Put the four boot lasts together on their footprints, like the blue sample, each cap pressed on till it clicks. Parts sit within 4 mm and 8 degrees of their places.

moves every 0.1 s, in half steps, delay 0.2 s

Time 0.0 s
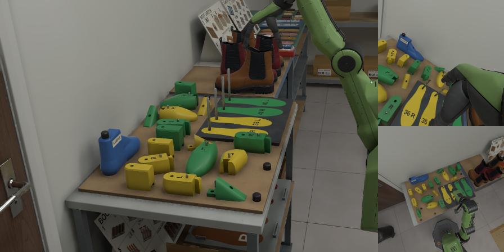C524 R550599625500600500407500537096t515488623i521606624m504606625r487607622e612609605

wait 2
Ri501500500r500489501
Ri502500500m501500500r500458494
Ri502500500m502500500r502437467
Rm502500500r503451448
Rr502479458
Rr501497480
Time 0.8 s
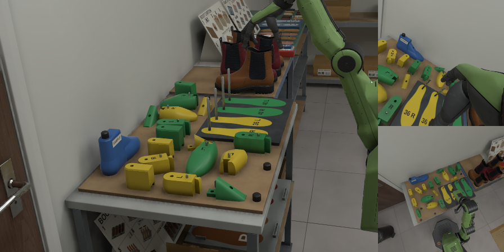C524 R550599625500600500407500537096t515488623i523605624m505606625r488549602e612609605

Rr500499493
Rr500500495
R500498500e500498500
R500494500e500494500
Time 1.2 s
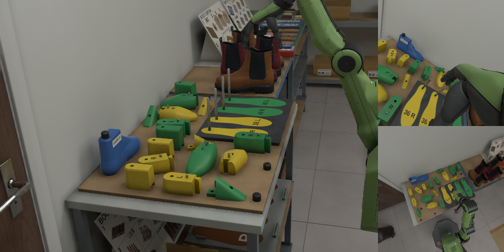C524 R549599625500600500407500537096t515488623i523606624m506606625r490539569e612609605

R500486500e500486500
R500480500e500478500
R500472500e500472500
R500466500e500466500
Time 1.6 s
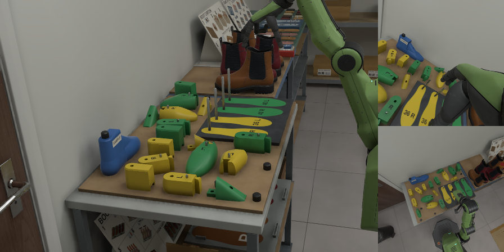C524 R550597625500600500407500537096t515488623i523606624m506606625r490540566e612607605

R500460500e496462501
R498454500e493462503
R498448500e494458503
R500442500e498454500
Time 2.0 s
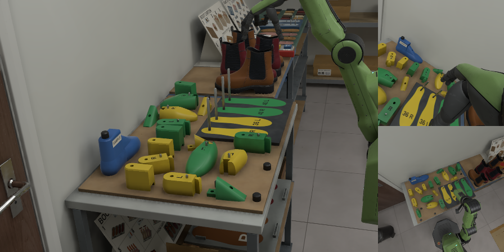C524 R550589625500600500407500537096t515488623i523606624m506606625r490540566e611600606

R502446498e502454500
R500448500e502454500
R498450500e500454500
R498448500e500454500
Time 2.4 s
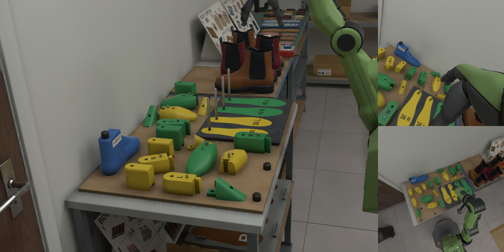C524 R550579625499600501407499537096t515488623i523606624m506606625r490540566e611590606

R498450500e500454500
R498450500e500454500
R498452500e500454500
R498450500e500454500
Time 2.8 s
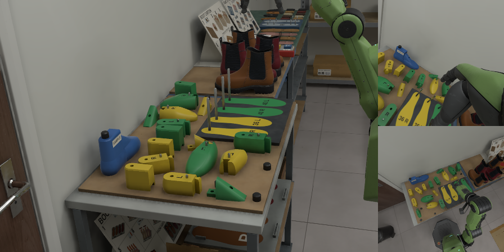C524 R550569625499600501407499537096t515488623i523606624m506606625r490540566e611580606

R498450500e500454500
R498450500e500454500
R498448500e500454500
R500448500e502454500
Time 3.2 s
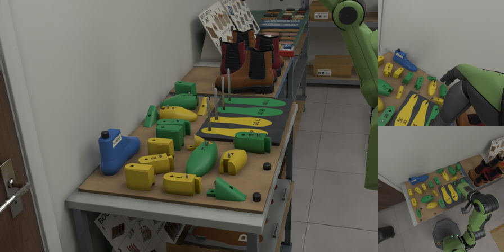C524 R550559625499600501407499537096t515488623i523606624m506606625r490540566e611570606

R500450500e502454500
R498450500e500454500
R498450500e500454500
R498450500e500454500
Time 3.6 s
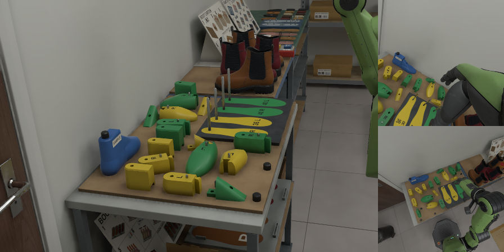C524 R550549625499600501407499537096t515488623i523606624m506606625r490540566e611560606

R498448498e500454500
R498448498e500454500
R498448500e500454500
R498450500e500454500
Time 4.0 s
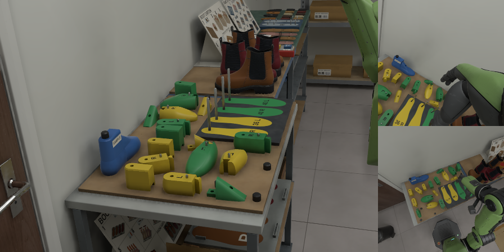C524 R550539625499600501407498537096t515488623i523606624m506606625r490540566e611550606

R500450500e502454500
R500452500e502454500
R498450500e500454500
R498448500e500454500
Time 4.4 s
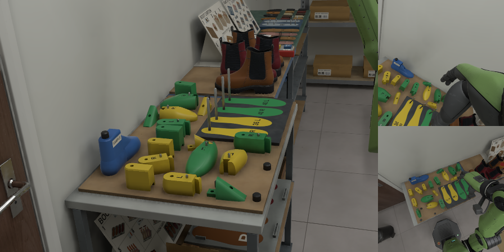C524 R550529625499600501407499537096t515488623i523606624m506606625r490540566e611540606

R498448500e500454500
R500450500e500454500
R500450500e500454500
R498450500e500454500
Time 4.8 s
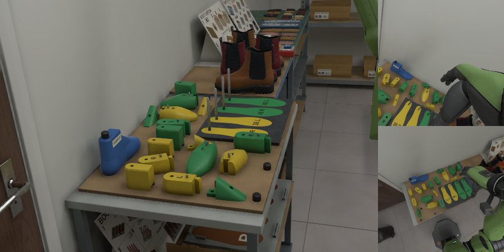C524 R550517625499600501407499537096t515488623i523606624m506606625r490540566e611530606

R498450500e500456500
R498452500e500454500
R498454500e500454500
R500458500e500454500
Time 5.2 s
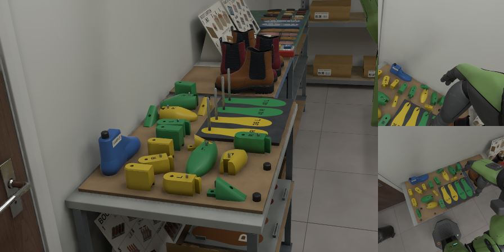C524 R550509625499600501407499537096t515488623i523606624m506606625r490540566e611520606

R500466500e509456496
R500476500e509466496
R500482500e504480497
R500488500e498490500
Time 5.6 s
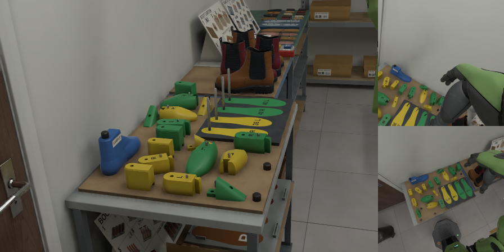C524 R550501625500600500407500537096t515488623i523606624m506606625r490540566e613511605

Re498498500
hold
hold
hold
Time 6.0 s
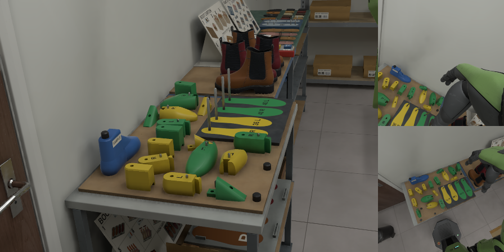C524 R549499625500600500407500537096t515488623i523606624m506606625r490540566e612509605

R500498498e500498500
R500486498e500486500
R500470500e500470500
R500458500e493462503
R500456500e496458501
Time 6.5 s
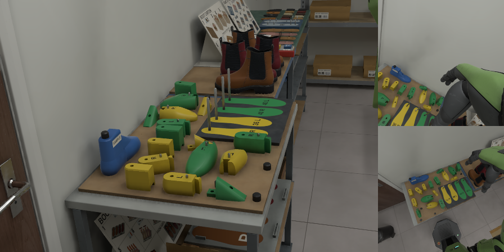C524 R550497625500600500407500537096t515488623i523606624m506606625r490540566e612507605

R498464500e506460497
Re507476497
hold
hold
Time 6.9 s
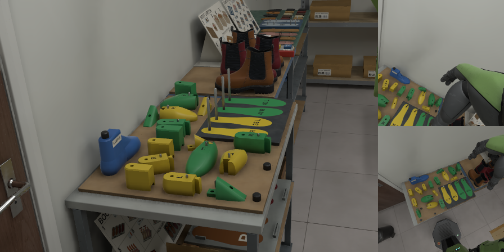C524 R549489625500600500407500537096t515488623i523606624m506606625r490540566e613499605

hold
hold
hold
R502498498 B500500507
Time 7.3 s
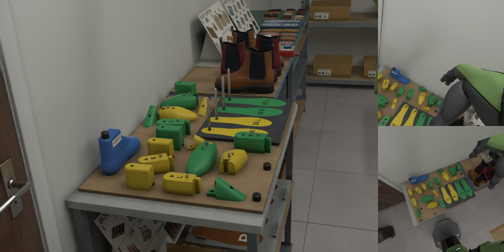C524 R549489625500600500407500537096t515488623i523606624m506606625r490540566e613499605

B500500520
B500500537
B500500551
R495500495 B500500562
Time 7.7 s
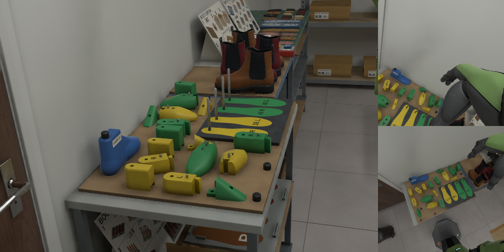C524 R547489622500600500406500534096t515488623i523606624m506606625r490540566e609500603

B500500570
R499500496 B500500573
B500500574
B500500571
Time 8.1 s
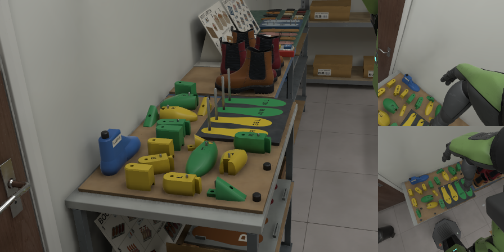C524 R535489602500600500401500516096t515488623i523606624m506606625r490540566e599500595

B500500565
R500500500 B500500555
B500500542
B500500527
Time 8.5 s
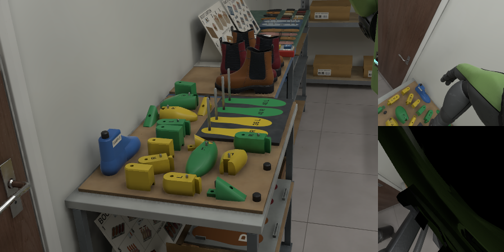C524 R526489578500600501400500496096t515488623i523606624m506606625r490540566e591500585

hold
R501500506
R501500506
hold
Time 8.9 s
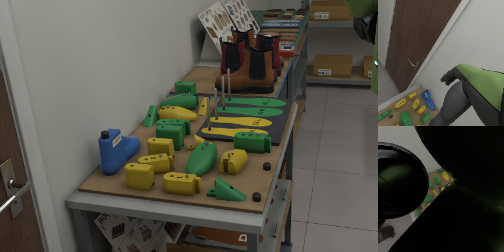C524 R524489569500600501401500489096t515488623i523606624m506606625r490540566e589500582

hold
hold
R471508510496502503500t500504501i500493501m500496500
R445518521493504505500t500512501i500485501m500488500
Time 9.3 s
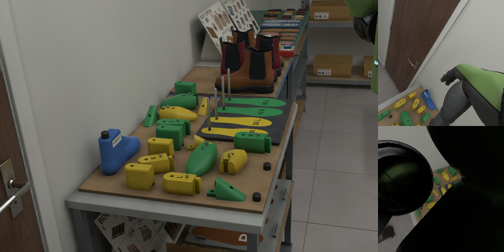C524 R525489570500600500401500489096t515488623i523606624m506606625r490540566e590499582

R432524528493504505500i500487501m500488500e441530513
R438524524494504503500t500511500i501496500m500489500e418548508
R443524521495506505500t500505500i501498500m500495500e424548509
R439530524493508505500t500505501i500498500m500498500e437546512
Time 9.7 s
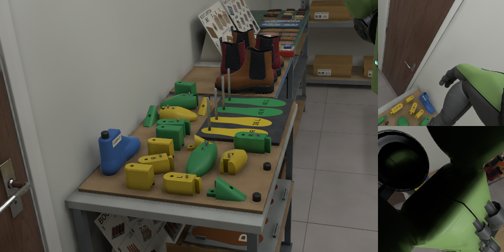C524 R514493574497600497400496492079t515499624i523591626m506595625r490540566e579506585

R431538534493508507500t500513500i499492500m500494499r500500498e438550518
R421550544493510507500t500501500i500499500m500499500r500501500
R418558549494512509500r500500501
R422564550494514509500t500494500r500500501
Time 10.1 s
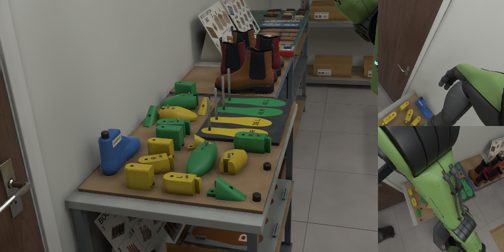C524 R498501581491599492400491499062t515510625i523586626m506588625r490540565e566516588

R430568548496514509500
R438570549498514509500
R445576551500514508500
R449580553500514508500
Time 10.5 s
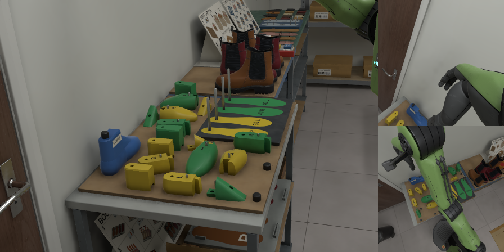C524 R484513590485598490401486508070t515504625i524589626m506590625r490540566e552533593

R453586552502514508500
R461590550503514507500
R469592549504514509500
R477594547506514509500
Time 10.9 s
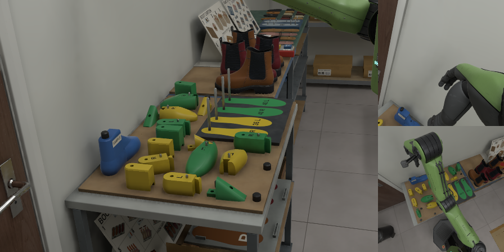C524 R473530602478597492404480518070t515504625i524589626m506590625r490540566e544553598

R483598546508514509500
R490600543508514509500
R497602539508514509500
R505604536509512506500
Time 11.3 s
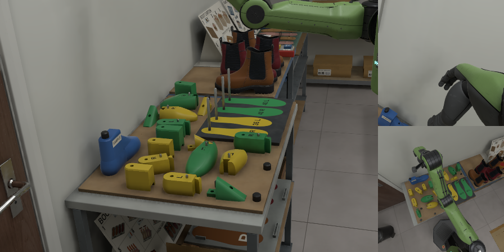C524 R468550612471596499408472527070t515504625i524589626m506590625r490540566e542577604

R512604530511510506500
R519604527511508506500
R527604521511506506500
R532606516511504506500
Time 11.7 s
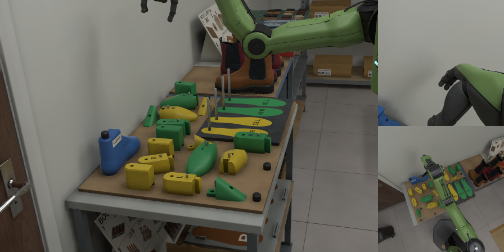C524 R469572619466594509412465532070t515504625i524589626m506590625r490540566e547600610

R537604511511504506500
R542602506511502506500
R547598503509500504500
R551598500509498502500
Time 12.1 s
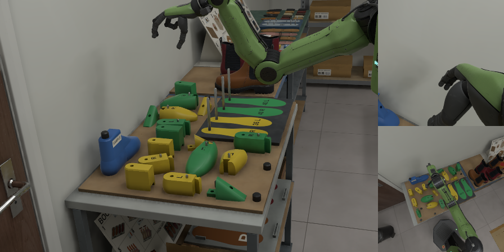C524 R476594623462591518415458532070t515504625i524589626m506590625r490540566e560622617

R553596498509496502500
R556596497507496503500
R559594499504494501500
R563592500506492501500
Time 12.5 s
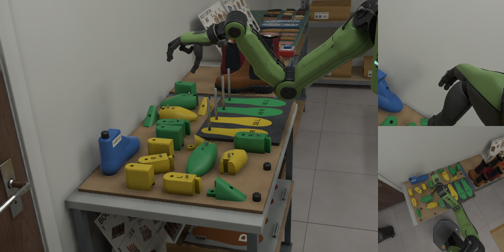C524 R487614623459588523416453527070t515504625i524589626m506590625r490540566e579637626

R565588502506490501500
R566584505508486500500
R565578510510482500500
R562570512514478497500
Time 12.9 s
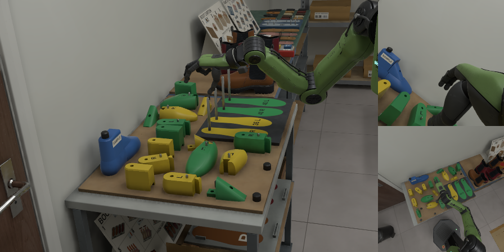C524 R500633624456586525415451520070t515504625i524589626m506590625r490540566e602641638

R554556514516472497500
R545542510518468497500
R535530503517466495500
R528520497515466493500
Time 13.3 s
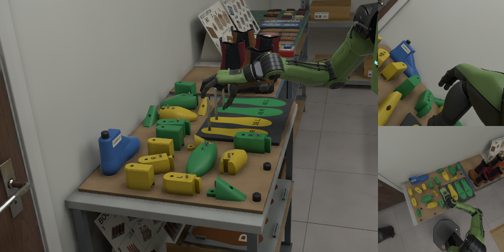C524 R512646627452584526413451499070t515504625i524589626m506590625r490540566e620628655

R523514493515466493500
R522510490515466491500
R520508486513466491500
R519508482512466489500e473408530
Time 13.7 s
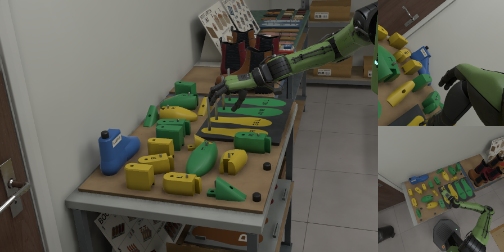C524 R517650626450583523415456472070t515504625i524589626m506590625r490540566e621609667

R518508478512466488500e464408523
R517510474512466488500
R517508474512466488500
R521510473511468486500
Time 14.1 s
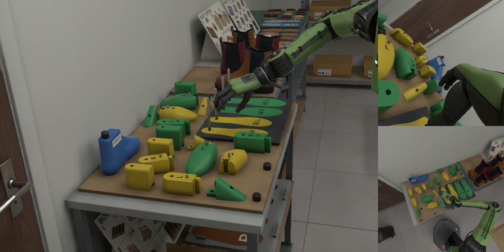C524 R522651621451585518422466448070t515504625i524589626m506590625r490540566e616591671

R523510471509466484500
R524512469509466484500
R524514469509468482500
R528514468509468482500
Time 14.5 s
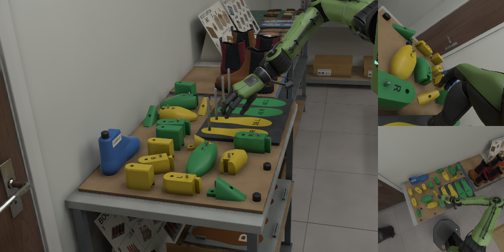C524 R526654615456589514435479427070t515504625i524589626m506590625r490540566e606576671

R531514470508468480500
R535514471506468480500
R535514471506468478500
R532514475506474480500
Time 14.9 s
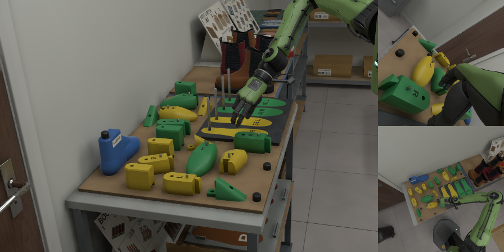C524 R533657609465593510451491413070t515504625i524589626m506590625r490540566e594563666

R523510483506482487500
R516506489502488491500
hold
hold
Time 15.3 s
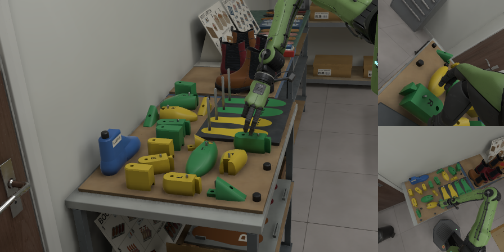C524 R539660604475596509466500406070t515504625i524589626m506590625r490540566e586557661

hold
R498504500
R500516500e502518502
R500534500e502534502
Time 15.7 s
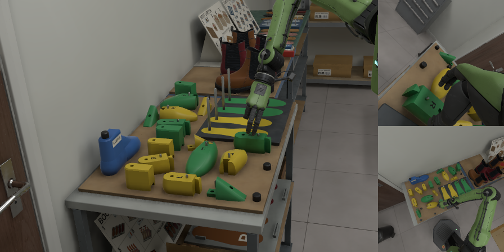C524 R540660604476597508468500405070t515504625i524589626m506590625r490540566e585557660

R500548500e502546502
R498554498e500550502
R497550496e500546500
R497540496e500542498
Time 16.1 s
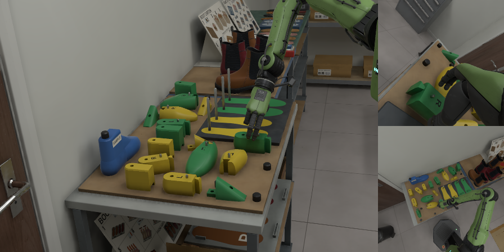C524 R540668604476597508468500405070t515504625i524589626m506590625r490540566e586566661

R497524496e500526498
hold
R502498500
R502498500
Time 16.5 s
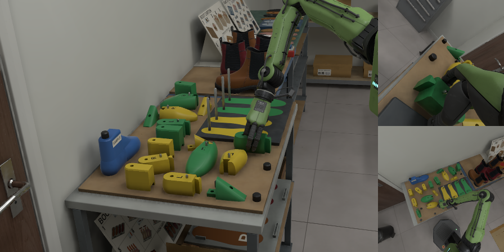C524 R540675604476597508468500405070t515504625i524589626m506590625r490540566e585572660

hold
Rm500499500
Rt500504500i500496500m500495500
hold
Ri500496500m500495500
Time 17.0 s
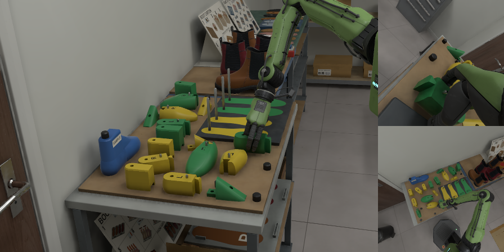C524 R540674604476597509468500405070t515504625i524589626m506589625r490540566e586571660

Rt500503500i500496500m500495500
Rt500503500i500496500m500495500
Rt500503500i500496500m500495500
Rt500504500i500495500m501500500
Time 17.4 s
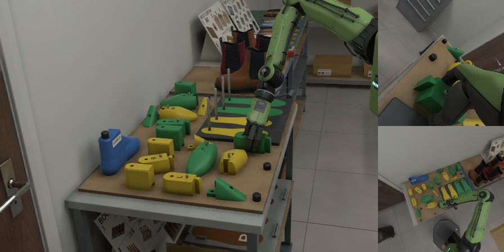C524 R540674604476597509468500405059t515509625i524584626m506583625r490540566e586571660

Rt500504500i500495500m500501500
Rt500500499i500500499m500499500
Rt501519498i499491499m500489498r500500498
Rt503537491i498482497m500481495r500500497
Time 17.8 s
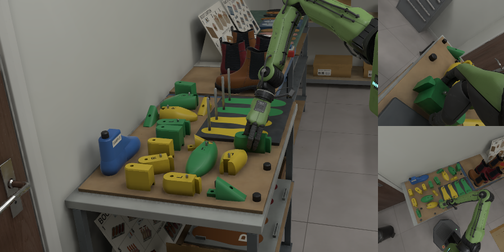C524 R540674604476597509468500405055t515511625i524580626m506582625r490540566e586571660

Rt504547485i498476495m499477492r500500497
Rr500500497
Rt504548483i498474494m499475492r500500497
Rr500500497
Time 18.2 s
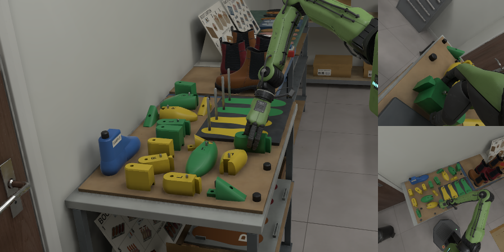C524 R540674604476597509468500405050t515514624i524579625m506579625r490540563e586571660

Rr500500497
hold
R500496500t505547483r500501497
R500488500e502490502
